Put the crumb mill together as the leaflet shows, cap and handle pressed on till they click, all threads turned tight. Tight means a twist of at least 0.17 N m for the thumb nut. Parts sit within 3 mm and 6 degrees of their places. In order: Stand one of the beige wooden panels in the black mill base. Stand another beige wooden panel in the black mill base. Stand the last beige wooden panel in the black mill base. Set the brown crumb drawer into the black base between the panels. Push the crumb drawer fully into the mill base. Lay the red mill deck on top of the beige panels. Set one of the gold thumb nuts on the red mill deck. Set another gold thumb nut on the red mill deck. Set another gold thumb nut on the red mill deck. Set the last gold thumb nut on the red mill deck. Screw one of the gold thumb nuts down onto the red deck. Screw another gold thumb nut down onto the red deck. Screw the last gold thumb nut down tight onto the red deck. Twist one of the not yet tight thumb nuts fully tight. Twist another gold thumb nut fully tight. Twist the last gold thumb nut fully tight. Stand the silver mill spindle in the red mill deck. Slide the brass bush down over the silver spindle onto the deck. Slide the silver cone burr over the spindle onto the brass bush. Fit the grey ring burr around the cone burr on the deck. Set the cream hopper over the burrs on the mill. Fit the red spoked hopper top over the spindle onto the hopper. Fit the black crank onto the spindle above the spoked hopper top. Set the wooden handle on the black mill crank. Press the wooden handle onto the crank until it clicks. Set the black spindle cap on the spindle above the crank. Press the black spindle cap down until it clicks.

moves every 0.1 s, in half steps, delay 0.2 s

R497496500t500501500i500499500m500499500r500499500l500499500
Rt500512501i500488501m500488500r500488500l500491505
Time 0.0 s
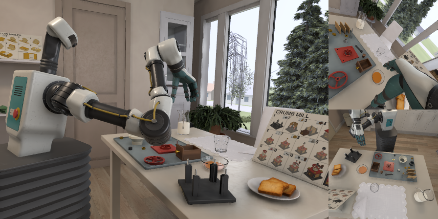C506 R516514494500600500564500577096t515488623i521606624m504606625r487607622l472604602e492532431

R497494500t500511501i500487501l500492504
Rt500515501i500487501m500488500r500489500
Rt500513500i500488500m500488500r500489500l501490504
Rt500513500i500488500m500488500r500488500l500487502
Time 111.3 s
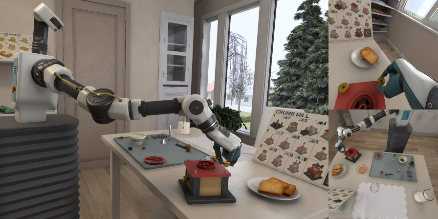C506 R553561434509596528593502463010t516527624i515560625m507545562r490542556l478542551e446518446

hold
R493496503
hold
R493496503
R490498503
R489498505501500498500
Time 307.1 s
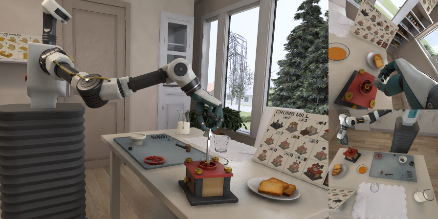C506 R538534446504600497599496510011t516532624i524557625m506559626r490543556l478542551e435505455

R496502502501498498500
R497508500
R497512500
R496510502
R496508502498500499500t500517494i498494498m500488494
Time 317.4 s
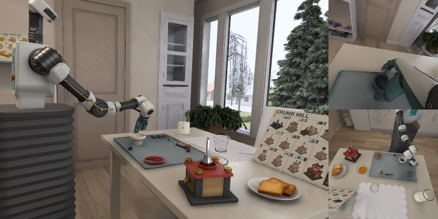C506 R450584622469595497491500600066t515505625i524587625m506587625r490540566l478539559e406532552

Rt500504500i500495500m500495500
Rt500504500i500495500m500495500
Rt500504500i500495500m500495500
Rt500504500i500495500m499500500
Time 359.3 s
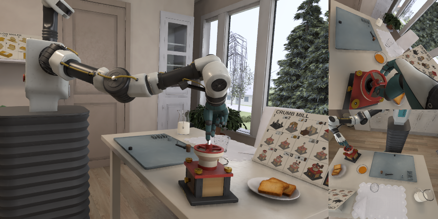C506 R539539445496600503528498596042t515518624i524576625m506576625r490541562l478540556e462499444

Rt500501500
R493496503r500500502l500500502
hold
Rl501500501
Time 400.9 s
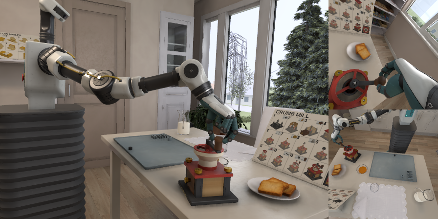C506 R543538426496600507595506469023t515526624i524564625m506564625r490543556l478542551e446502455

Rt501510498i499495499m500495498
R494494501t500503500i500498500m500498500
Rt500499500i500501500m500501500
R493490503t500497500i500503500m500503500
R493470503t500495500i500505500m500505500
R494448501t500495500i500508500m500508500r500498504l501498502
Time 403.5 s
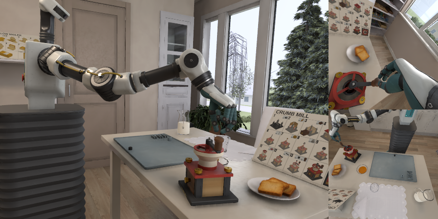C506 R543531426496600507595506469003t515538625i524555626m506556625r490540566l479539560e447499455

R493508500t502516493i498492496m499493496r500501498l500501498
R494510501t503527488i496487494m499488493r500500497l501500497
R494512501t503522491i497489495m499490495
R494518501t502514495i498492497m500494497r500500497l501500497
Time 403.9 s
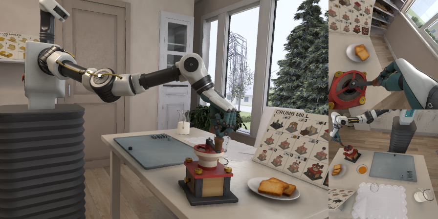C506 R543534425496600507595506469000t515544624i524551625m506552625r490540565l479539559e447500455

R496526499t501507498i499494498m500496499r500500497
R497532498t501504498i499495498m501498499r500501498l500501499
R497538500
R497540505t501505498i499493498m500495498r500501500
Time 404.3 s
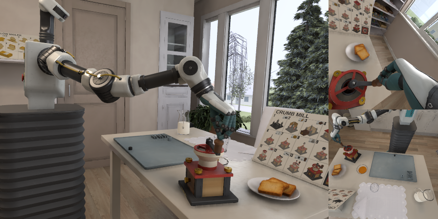C506 R543536424497600507595505469000t515547623i524552626m506552625r490540562l479539556e447501455

R497538508
R498538510t501506498i498492497m499494497
R498534513t501506498m499493497
R497522515t501507497i497491496
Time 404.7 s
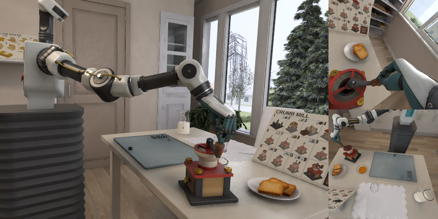C506 R543538423498600506595504469000t515549622i525553626m507554626r490541561l479540556e447500456

R496508517t502508497m499492496
R495496518t502509496i497490496l500500499
R493484520t503511496i497490496m500491496
R493478517t503512495i497490496m500491496r500500499
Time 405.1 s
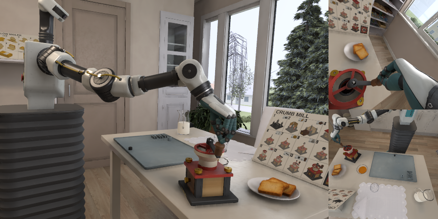C506 R543538423497600507595504469000t514549622i525553626m506554626r490541561l479540556e447500456

R493478510t502514494i497490496m500491496
R494484505t502515493m499491495l500501499
Rt502516493i496490496m499491495r499501499
Rt502517492i496489496m499490495
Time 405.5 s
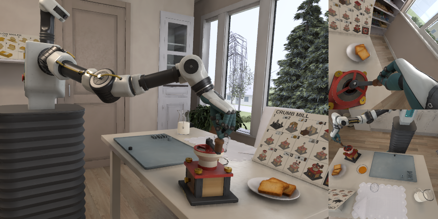C506 R543535426496600507595506470000t515548623i525551625m506552625r490541560l479540555e447500455

Rt503518491i496489495r500501499
R493494503m500490495r500500499
Rt502507496i499496497m500497497r500500501l501499501
R494494501t501487501i501511500m501511500r500500502l501498503
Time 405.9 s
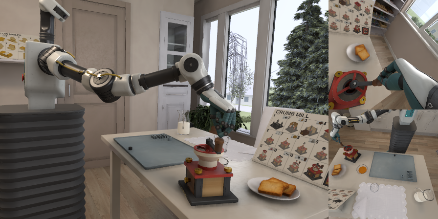C506 R543534425496600507595506469000t515548623i524551626m505552625r490542560l478541554e447500455

Rt500478502i501517501m500516501r500497504l500499503
R494496501t499472502i501520501m500520501r500498504
Ri500515500r500498503l500500502
Rt500489500r500500502
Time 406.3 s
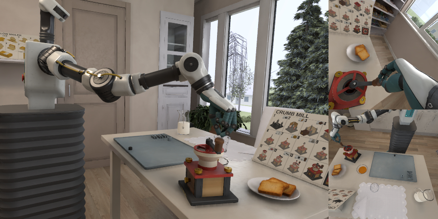C506 R543533425496600507595506469004t515540623i524559625m506560625r490541562l479539556e447500455

R493496500t501497500i499502499m500502500l500500502
Rr500501501
R494496501r500501501
R494496501l501500501
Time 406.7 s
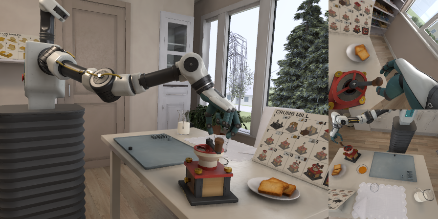C506 R543533425496600507595506469038t515520624i524574625m506574625r490539565l478539558e447500455

R494498501
hold
R494504501
R494510501
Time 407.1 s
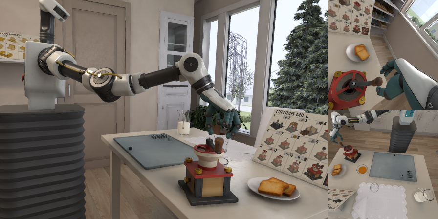C506 R543534425496600507595506469038t515520624i524573625m506574625r490540566l479539559e447500455

R494516501
R494516501
R493514503
R493508503
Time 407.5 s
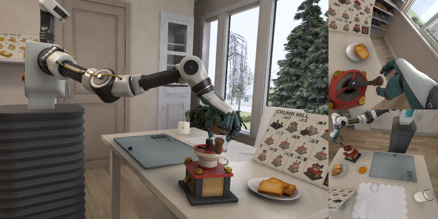C506 R543536425496600507595506469038t515520624i524573625m506574625r490540566l479539560e447500455

R493502503
hold
hold
hold
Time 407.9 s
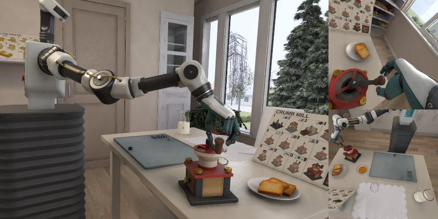C506 R543539425496600507595506469038t515520624i524573625m506574625r490540566l479539560e446502455

Rt500504500i500496500m500495500
hold
Rt500504500m500495500
Rt500503500i500496500m500495500
Rt500503500i500496500m500495500
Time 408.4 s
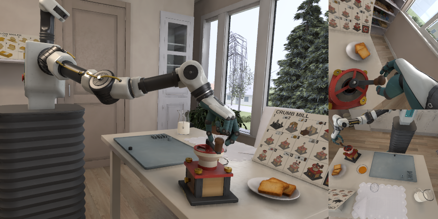C506 R543539425496600507595506469032t515523624i524570625m506570625r490540566l479539560e446502455

Rt500503500m500495500
Rt500499500i500496500m500500499
Rt500502500i499500500m500498499
Rt501509498i499497499m500495498r500500498l500500499
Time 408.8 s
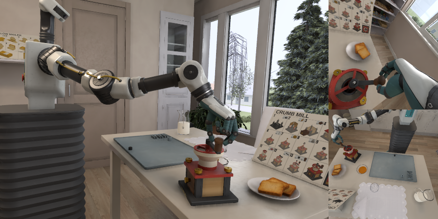C506 R543539425496600507595506469025t515525624i524566625m506566626r490540566l479539560e446502455

Rt501516496i499495498m500493497r500500497l500500497
R495492504496500499500t501512497i500496499m500494498
R493486507488500496500t501512497i500495499m500494498r500500497
R492482511483500496500r500500497l501501498
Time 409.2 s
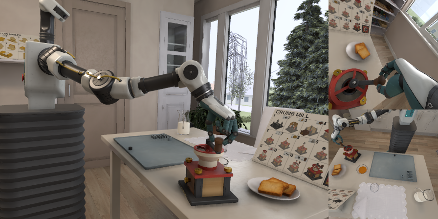C506 R543539425496600507595506469023t515527624i523565625m506565625r490540564l479539558e446502455

R491482509485500497500l501501498
R493486507490500498500t500513497i499494499m500493498r500500497l501501498
Rt500514497l500500498
Rt500516496i499493498m500492498r500501497l500500498
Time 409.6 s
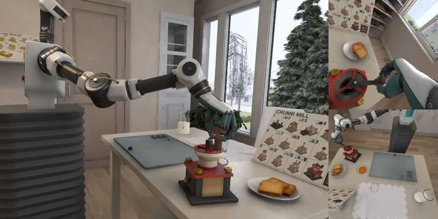C506 R543537426498600497595501469023t516527624i524566625m506565625r490540561l479540555e443505452

Rm500492497l500500498
Rt501517495i499491497m500490497r500501498l500501498
hold
Rr499501499
R494498501506500499500
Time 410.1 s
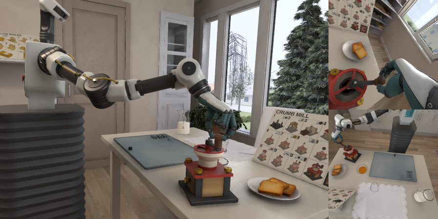C506 R543536426499600495595500469022t516527624i524565625m507564625r490541558l479541552e442505451

R494502501513500499500
R494504498516500499500i498492498r500501499l500501499
R493502500513500499500
hold
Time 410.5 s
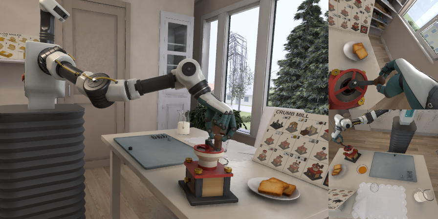C506 R543537426499600499595501469022t516527624i524565625m507564626r490542557l478541552e442504451

R495496504503500500500
hold
hold
hold
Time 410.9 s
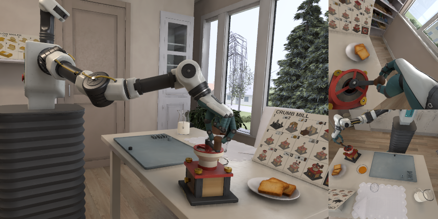C506 R543538426499600505595502469022t516527624i524565625m507564626r490542556l478542551e442503450

R494496501
Rt500509498i499496499m499495498
Rt499500500i500499500m500499500
Rt500498500i500502500m500502500
Rt500496500i500504500m501504500
R493482503t500490500i500511500m500513500r500499502l500499501
R493458503t500488500i500512500m500515499r500497503l501498505
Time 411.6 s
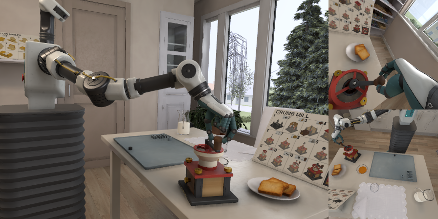C506 R543538426499600505595502469026t515525624i524566625m506566626r490542556l478542551e442503450

R494442501t500493500i500509500m500510500r500498506l500498503
R494440501m500503500r500499504l501498505
R494454501r500500503l500499504
Rr500500502l501499504
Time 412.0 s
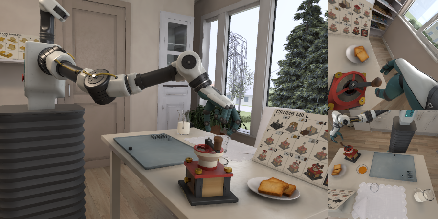C506 R543530426499600506595502469049t515515624i524578625m507580625r490540560l478540554e443501450

Rr500500502l500500502
Rr500500502l500500502
Rr500500502l500500501
Rr500500502 B497498504
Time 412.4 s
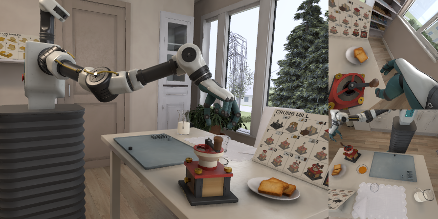C506 R543526426499600505595503469048t515515624i524579625m507579626r490540563l478539558e444499451

Rr500500502 B490494514
B482488526
B476484534
R492496494 B475483535
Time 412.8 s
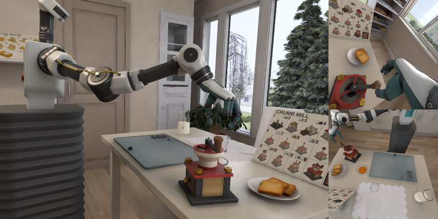C506 R545526429499600505596503472048t515515624i524579625m507579626r490540566l478539559e445499451

B479486529
B488492518
hold
hold
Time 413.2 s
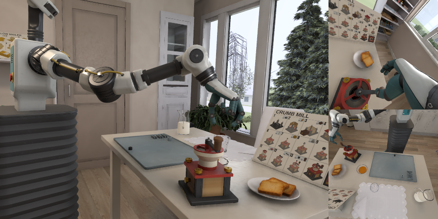C506 R548526435499600506598503481048t515515624i524579625m507579626r490540566l478539559e448499449

hold
hold
hold
hold
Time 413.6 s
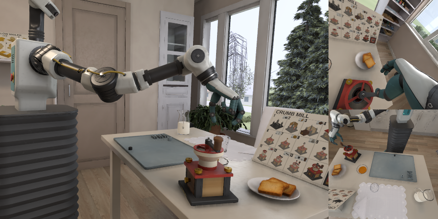C506 R549526438498600505598503482048t515515624i524579625m507579626r490540566l478539559e448499450

hold
hold
hold
hold
